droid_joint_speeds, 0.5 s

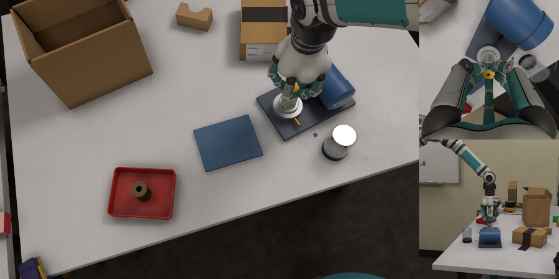R joints 0 58 76 0 46 -163, 700 -2 122, 0 0 -100, -96 29 0, 19, tips 0 -18 146, 15 -5 147, 10 14 147, -11 15 147, -18 -6 147. Torso joints 746. Camera 386 280 791, 38 -10 -92, -39 -92 -6

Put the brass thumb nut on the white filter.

[-0.01, 0.01, -0.01, 0.00, 0.01, 1.43, 0.97, -0.002, 0.008, -0.005, -0.005, 0.000, -0.002, -0.003, -0.006, -0.006, 0.003, -0.005, -0.006, 0.006, 0.001, -0.003, 0.000]
